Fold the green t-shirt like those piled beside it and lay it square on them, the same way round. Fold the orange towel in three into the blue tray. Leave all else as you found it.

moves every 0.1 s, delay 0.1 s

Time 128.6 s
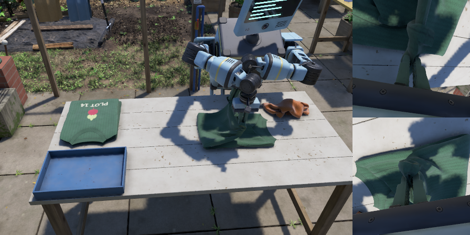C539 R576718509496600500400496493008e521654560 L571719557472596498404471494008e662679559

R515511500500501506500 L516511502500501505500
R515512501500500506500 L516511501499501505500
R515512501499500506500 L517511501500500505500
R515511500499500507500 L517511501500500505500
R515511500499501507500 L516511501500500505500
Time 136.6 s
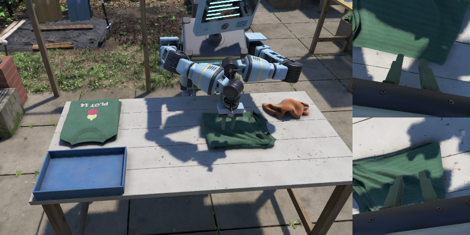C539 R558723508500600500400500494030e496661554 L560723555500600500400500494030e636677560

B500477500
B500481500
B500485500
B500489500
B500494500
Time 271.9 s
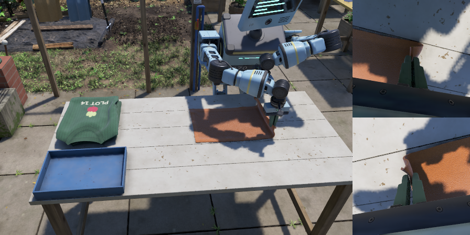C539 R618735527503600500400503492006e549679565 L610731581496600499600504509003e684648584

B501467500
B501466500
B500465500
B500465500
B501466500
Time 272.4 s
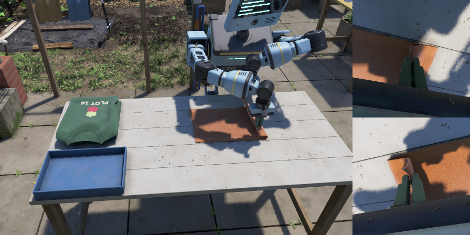C539 R597735525503600500400503492006e527679563 L590731579496600500600504509003e662648582

B501468500
B501470500
B500474500
B500478500
B500483500
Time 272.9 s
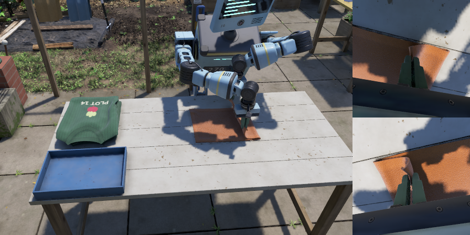C539 R582735523503600500400503492006e513679562 L574731577496600500600504509003e649648581

B501487500
B501493500
hold
hold
hold
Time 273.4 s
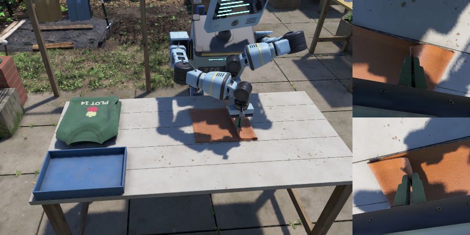C539 R576735523503600500400503492006e507679561 L568731577496600500600504509003e643648580

hold
hold
R500500500 Le502504498
Le505515493
Le508523490
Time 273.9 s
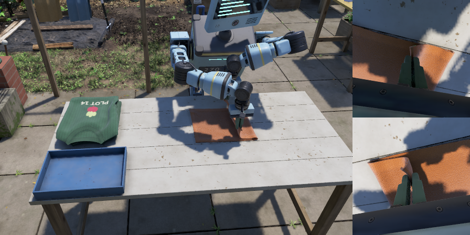C539 R576735523503600500400503492006e508679561 L569731577496600499600504509003e643649580

Le508528489
Le507528490
L500499500e505528491
Le504528492
R500502500500500498500 L499502499500500498500e498522493
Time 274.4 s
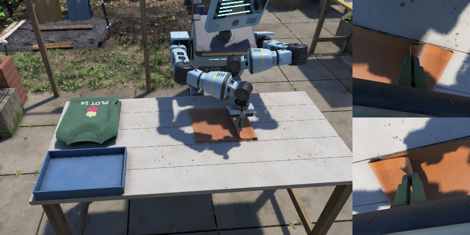C539 R576735523503600500400503492006e507679561 L569730577496600500600504509003e647664575

R499504499501500494500 L498505499500500495500e490509495
R497505498501500491500 L496507499501500493500e483501496
R496506499501500490500 L496509500501500492500e479497497
R498505499500500489500 L496510500501500491500e476497497
R498507499501500488500 L496511500501500490500e475502496
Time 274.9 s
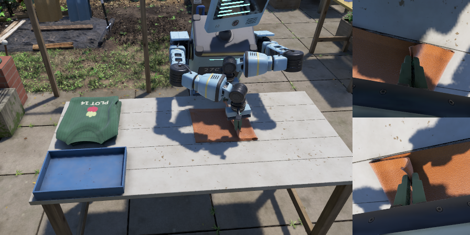C539 R576737522515599501401515492006e501682560 L567733576505600501599495509003e641669572

R497507498501500486500 L496511499501500489500e472502497
R497508498501500486500 L495512499501500489500
R497507498501500486500 L495511499501500489500
R498506498501500487500 L495510499500500491500
R497507499501500488500 L495510500501500492500
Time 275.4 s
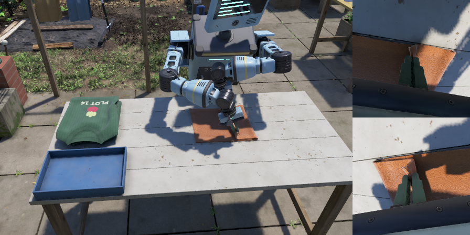C539 R574741522539592503408539492006e487691561 L565739576526597502596474508003e626670571

R498506499501500488500 L495510500501500492500
R498505499501500489500 L496509499501501493500
R498504499501500490500 L496508499500501493500
R499504499501500491500 L496507500500500494500
R499503498500500492500 L497506500501499495500
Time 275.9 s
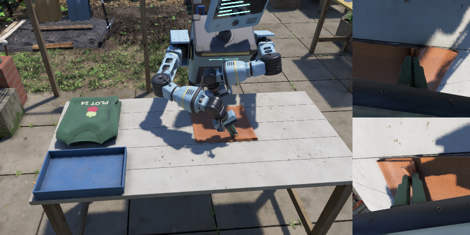C539 R573744521558582505419558493006e479700564 L563744575539592503592461507003e615673571

R499502499500500495500 L498504500501500497500
hold
L500501500
hold
R500501499500501500505 L500501500500500501510
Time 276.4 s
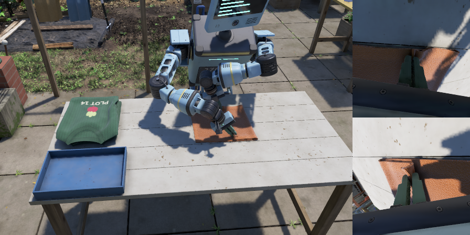C539 R573745521564577506423564493006e476703565 L562746575544590504589456507003e611674571

L500501500500500501505
R500500500500500500500 L500500500
L499499500500499501504
R500499501500500500509 L499498499500500501510
L499498499500500501500
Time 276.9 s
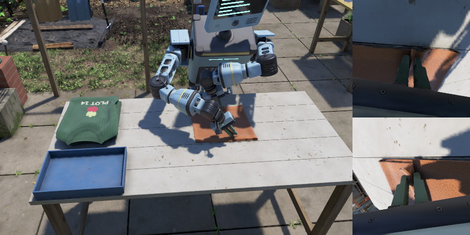C539 R572745521564577505424564494017e476703565 L561746575543590504590457507015e611674571

R500499500500500500497
R497500500 L498499500500500501500
R492500499 L496499500499500502500
R489500499 L495500500499500503500
R489500500 L495500500500500503500
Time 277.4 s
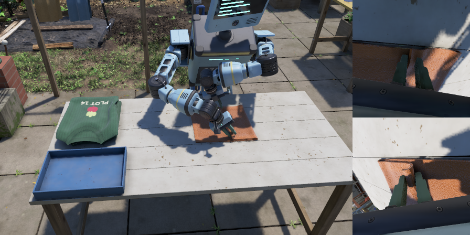C539 R570744521564577505424564494017e475703566 L560745575541591503591459508015e612674571

R489500499 L495500499500500503500
R489500499500500500497 L495500499500500503500
R489500499500500500508 L495500500500500503500
R489500499500500500504 L495499500500500503503
R492496499500500502500 L497495499500500504500
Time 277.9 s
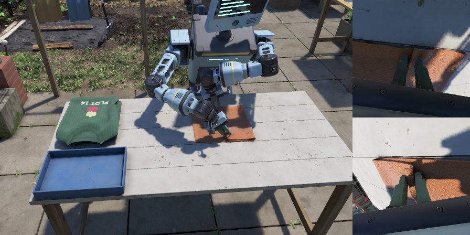C539 R564745520564577505424564494018e470703568 L557745575535594503593465508017e612674571

R496491500500500506500 L500490499499500505500
R499487501499500508500 L502487499499500505500
R499487501499500508505 L502487498500500505505
R498488500500500508500 L502487498500500506500
R498487500500500508500 L502486498499500506500
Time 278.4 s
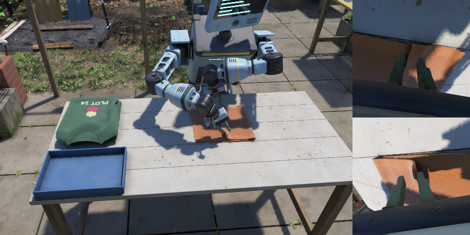C539 R562739520555584504417555493023e471697566 L557739574526596502596474508023e618672571

R499486500499500508500 L502486499499500506500
R498487501499499508500 L502486499500500505500e514492501
R499491501500499506500 L501491499500500503500e509494501
R499496500500500502503 L500497499500500502503e503496501
L500500500e502500500
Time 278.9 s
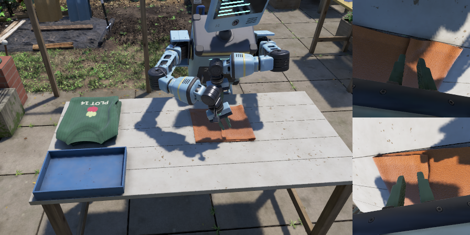C539 R561733521543590504410544492023e475690564 L558733574517598501598483508024e625668571

R500500499
hold
hold
R500500500
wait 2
R507500500500500502503 L507500500500500501503
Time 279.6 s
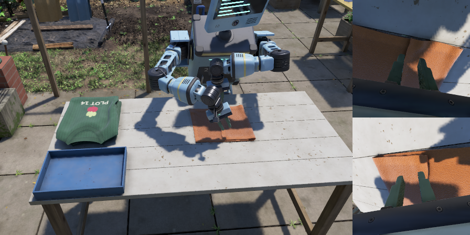C539 R561733520544590504410544492026e475690564 L558733573517599502598483508026e625668571

R514500500500500505506 L514499501500500502506
R519499501499500507500 L520499501500500504500
R521500501499500507504 L522499501499500505504
R522500501499500508500 L523499501499500505500
R523500501499500509505 L524500501500500505505
